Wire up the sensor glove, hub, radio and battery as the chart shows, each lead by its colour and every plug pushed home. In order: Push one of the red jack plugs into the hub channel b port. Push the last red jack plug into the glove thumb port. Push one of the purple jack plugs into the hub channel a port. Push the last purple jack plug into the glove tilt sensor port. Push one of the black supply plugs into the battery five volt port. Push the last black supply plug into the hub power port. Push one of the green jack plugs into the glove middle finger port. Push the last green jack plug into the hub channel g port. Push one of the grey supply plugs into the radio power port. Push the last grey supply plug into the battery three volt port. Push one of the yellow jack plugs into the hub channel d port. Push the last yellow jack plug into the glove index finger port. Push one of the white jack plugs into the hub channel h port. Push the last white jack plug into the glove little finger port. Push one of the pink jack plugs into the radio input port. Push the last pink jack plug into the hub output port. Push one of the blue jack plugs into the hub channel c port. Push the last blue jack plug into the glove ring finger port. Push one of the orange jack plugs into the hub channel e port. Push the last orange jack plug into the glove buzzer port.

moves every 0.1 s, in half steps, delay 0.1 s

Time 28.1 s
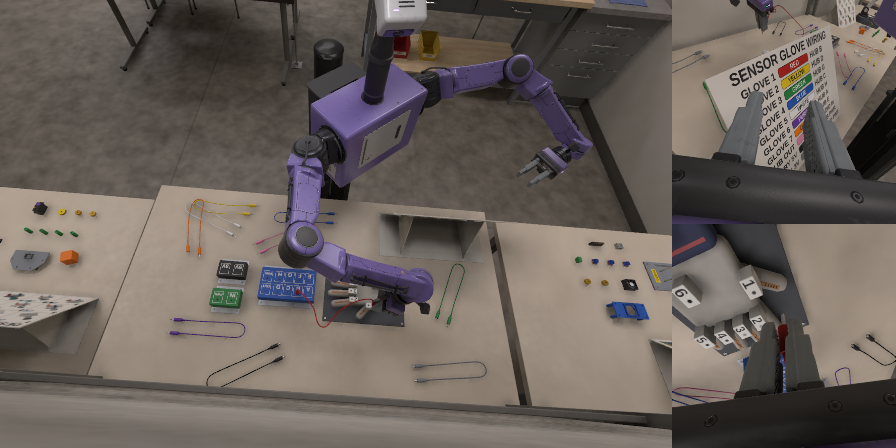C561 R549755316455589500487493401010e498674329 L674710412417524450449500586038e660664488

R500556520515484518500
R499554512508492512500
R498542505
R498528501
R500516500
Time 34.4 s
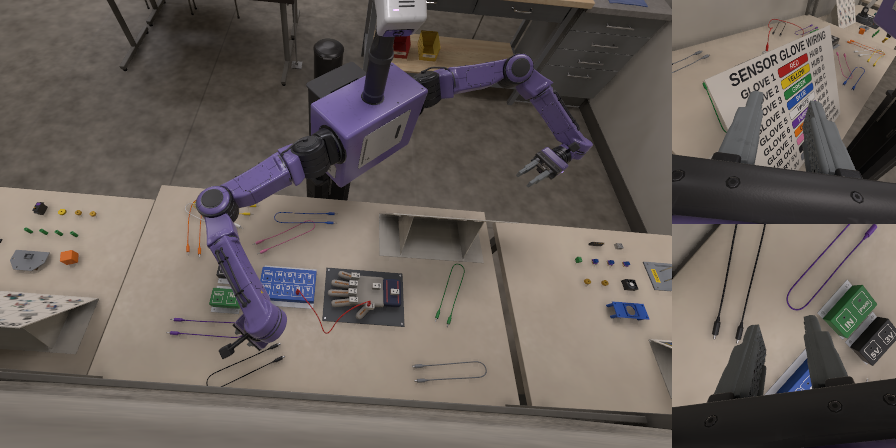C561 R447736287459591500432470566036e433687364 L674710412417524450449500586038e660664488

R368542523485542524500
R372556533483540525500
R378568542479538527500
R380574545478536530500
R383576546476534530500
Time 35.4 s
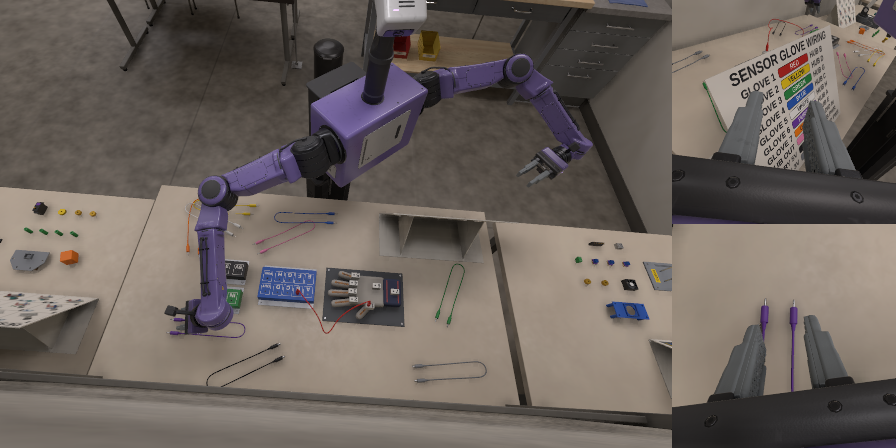C561 R392765304428569504493487599036e429703382 L674710412417524450449500586038e660664488

R453556517480514520500
R472538511485510511500
R486518504
R495506502496502502500
hold
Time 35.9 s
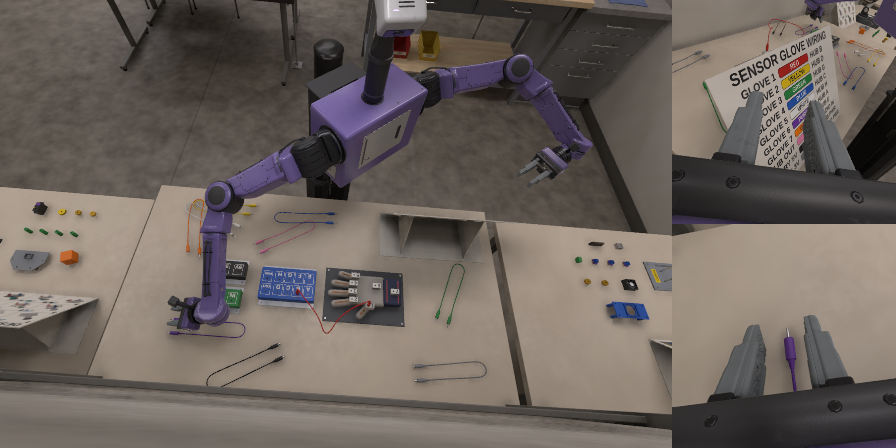C561 R383775307421561503504500600036e431708382 L674710412417524450449500586038e660664488

R500500500
hold
R500504500500500500488
R499526498
R497550497
R498562496
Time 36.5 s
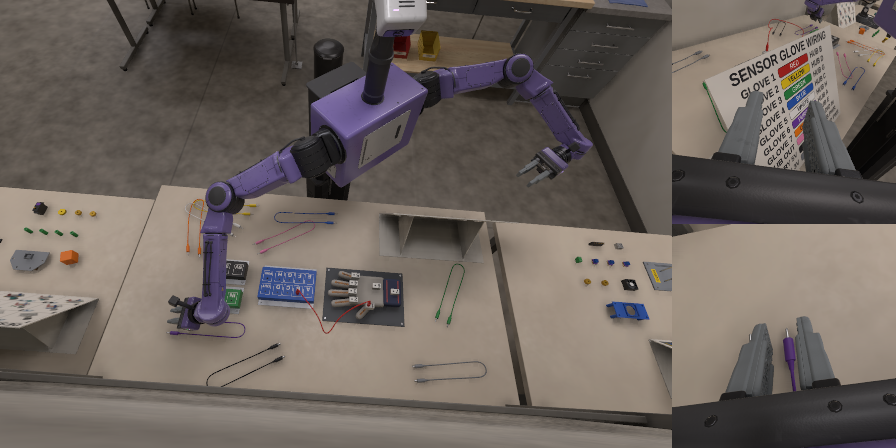C561 R383778307421561503504500600024e432710381 L674710412417524450449500586038e660664488

R499554498
R502534499
hold
hold
hold
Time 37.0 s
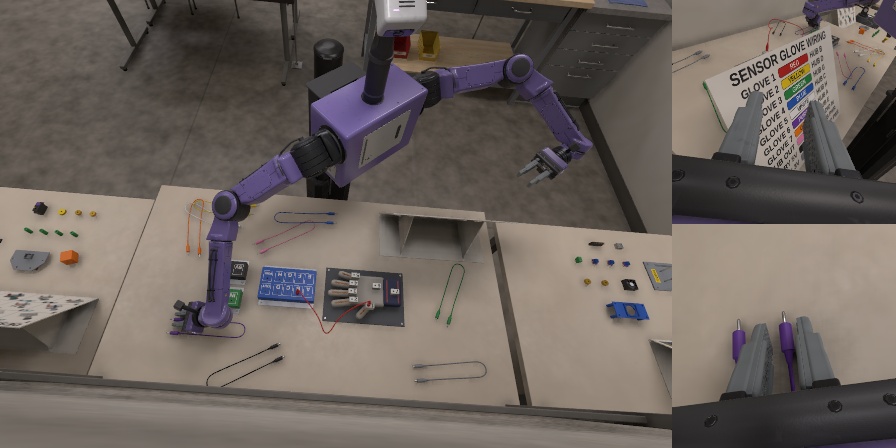C561 R383786307421561503504500600024e435713378 L674710412417524450449500586038e660664488

R500504500499500498476
hold
hold
hold
hold
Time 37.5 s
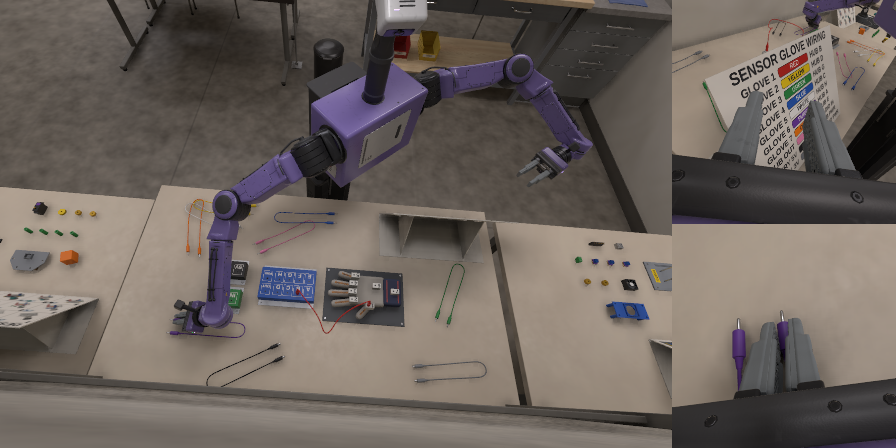C561 R383786307421561503504500600010e435713378 L674710412417524450449500586038e660664488

hold
R498494501
R498480501502500499500
R497452497504498498500
R495424494508492499500
R489396485512482503500e471450519
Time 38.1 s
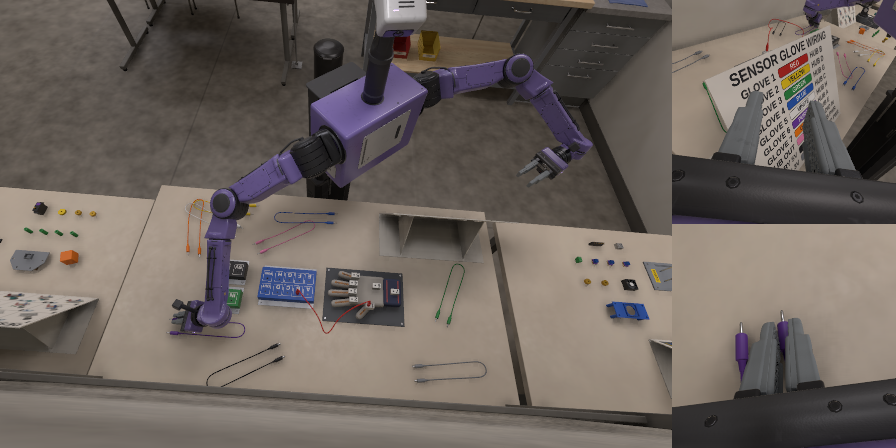C561 R383781306421562503503499600010e432709380 L674710412417524450449500586038e660664488

R484376474519470507500e471446524
R476362467524462509500
R474354461529456511500
R473352460534456511500
R473350460534456511500
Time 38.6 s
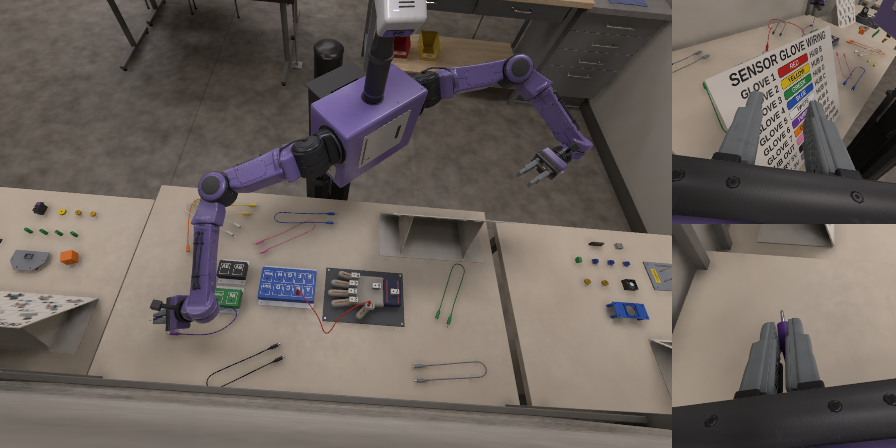C561 R378748299419558491474479594010e426696386 L674710412417524450449500586038e660664488

R477348458536456512500
R478348457536456512500
R481346454537456514500
R484344455538458511500
R490344454539458513500
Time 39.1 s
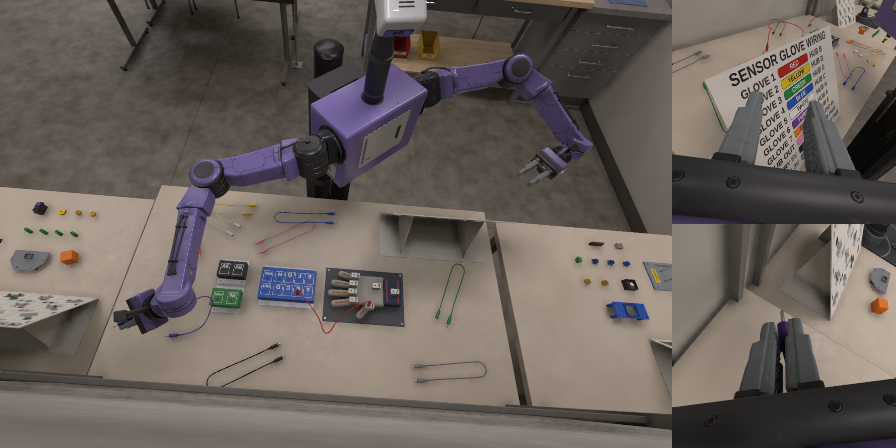C561 R373714289419556479448451570010e424685384 L674710412417524450449500586038e660664488

R493346455539458513500
R497348460539460513500
R504354465539460513500
R520372471541462512500
R537392479541462512500
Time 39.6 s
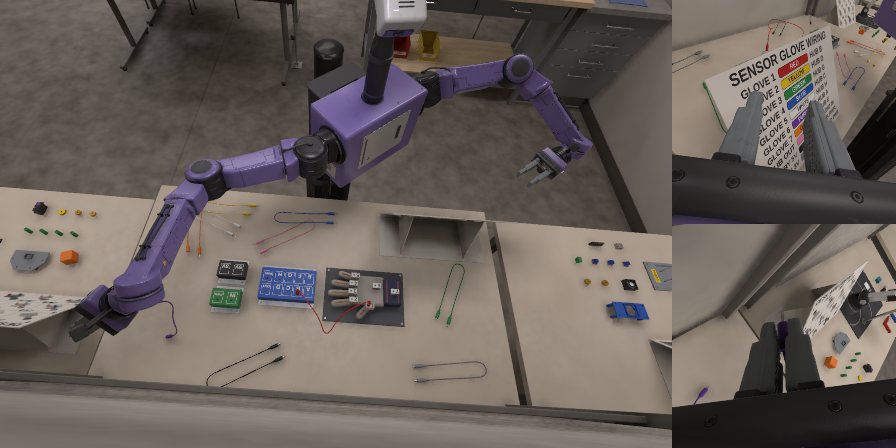C561 R373683281422556472437431536010e427676375 L674710412417524450449500586038e660664488

R559426484541462512500
R575458490541462512500
R589488493543464512500
R597506496542466510500
R606516496541466508500
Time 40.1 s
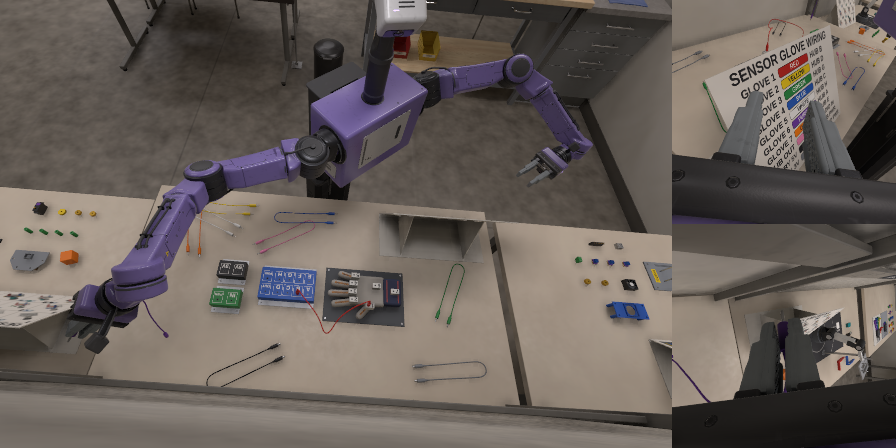C561 R391670278426559468441420488010e429671372 L674710412417524450449500586038e660664488

R609518499543466507500
R610520501543466507500e507474492
R606520502543468507500
R603526504540468506500
R602532507539468504500
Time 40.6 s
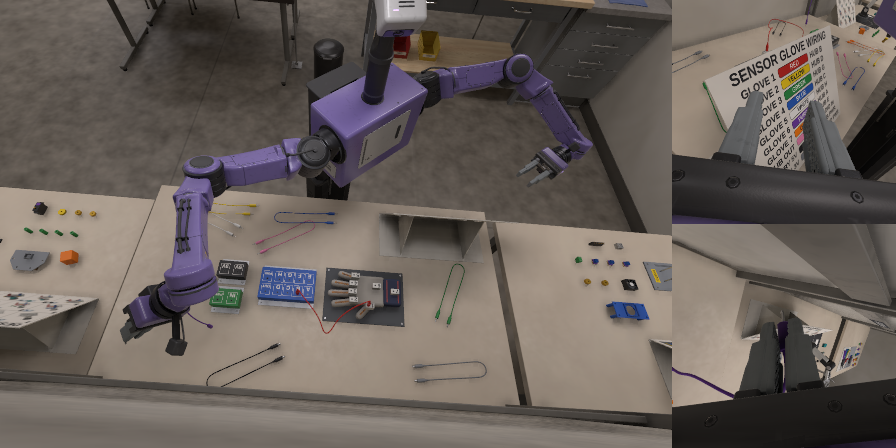C561 R413674278430564469453426452010e431666371 L674710412417524450449500586038e660664488

R600548512539468504500
R598566522539470504500
R597582540539470504500
R595590556538470502500
R592594568538470502500
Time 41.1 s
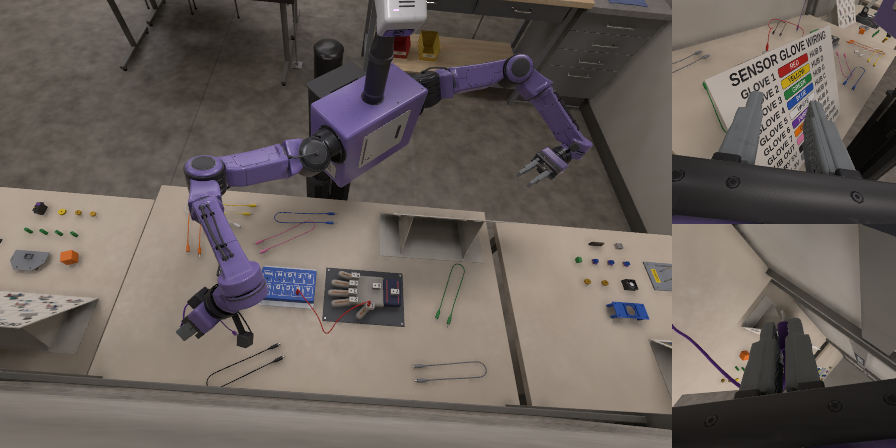C561 R436688283434570472473443422010e431664370 L674710412417524450449500586038e660664488

R589596576536472501500
R586596579536472501500
R586594579536474501500
R586592578534474502500
R587592575533474500500
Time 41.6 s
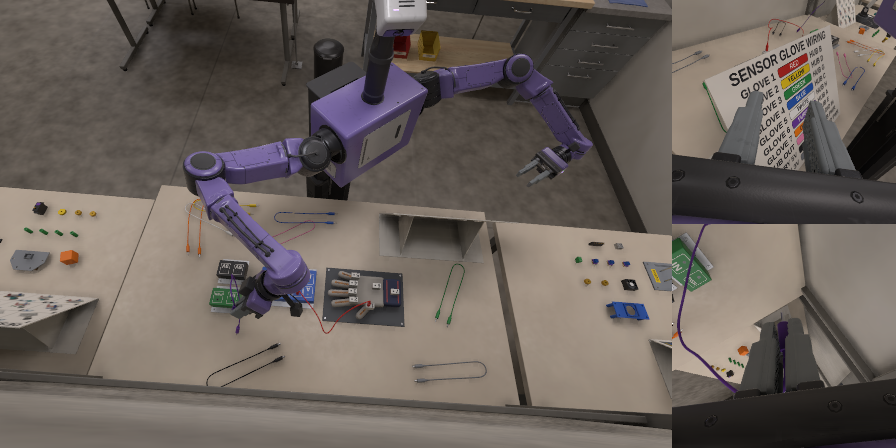C561 R457709300438575478494467406010e431664370 L674710412417524450449500586038e660664488

R588592572531472501500
R590592569530472499500
R593590565529474500500
R595590565527474501500
R592590564523476503500
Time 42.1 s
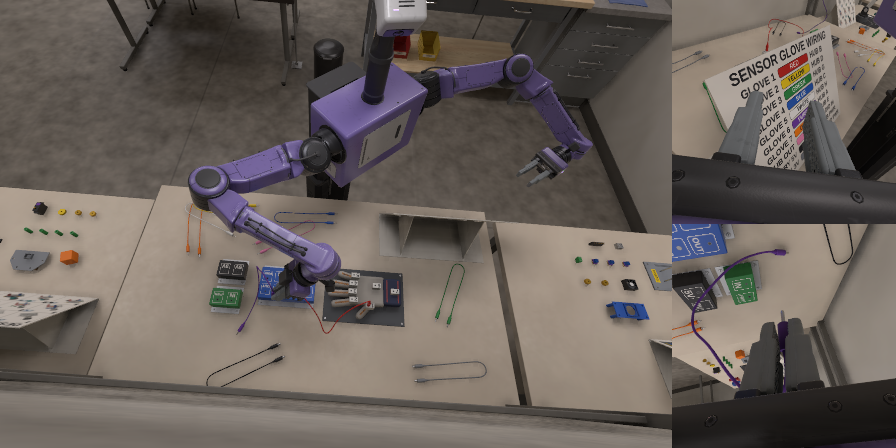C561 R479732317441579483518493402010e436672359 L674710412417524450449500586038e660664488

R585592562521478502500
R569590555515486500500
R552590542509494500500
R532590527503502501500
R517590514498506501500
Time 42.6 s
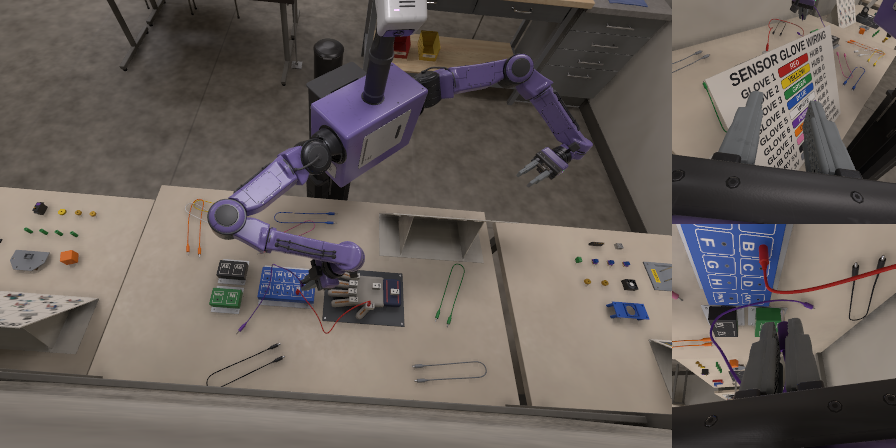C561 R494751328441580486528503404010e447686348 L674710412417524450449500586038e660664488

R507584506496510500500e524546489
R502578504494512501500e515544495
R499562503e513536499
R500546500496504500500e509526500
R502528499
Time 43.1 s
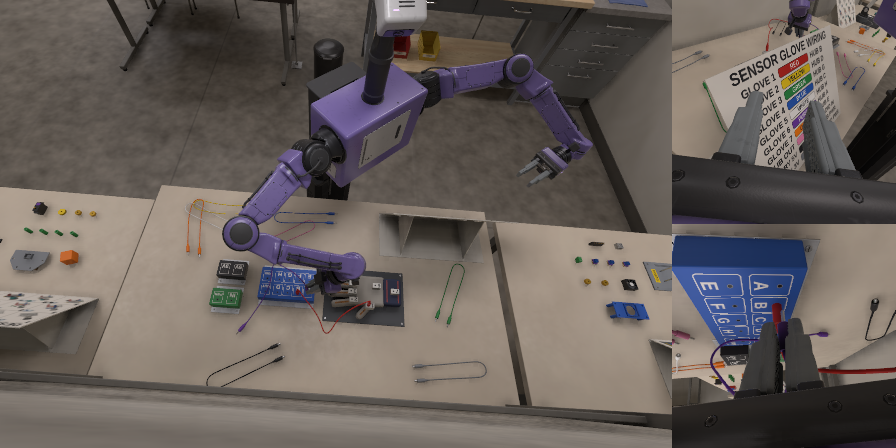C561 R495769329439578488521501402010e451696346 L674710412417524450449500586038e660663488

R500516500
hold
hold
hold
hold
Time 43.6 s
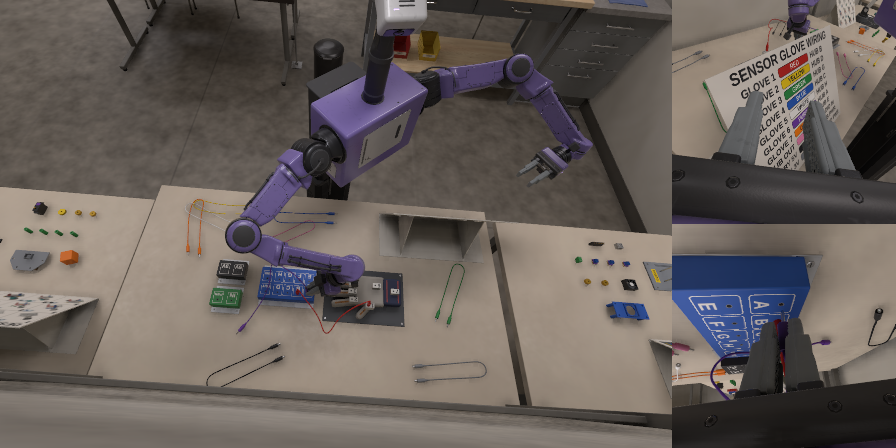C561 R495772329439579487521500402010e451697346 L674710412417524450449500586038e660663488

hold
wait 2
R502502499
R503506501
R503508501
R500510500
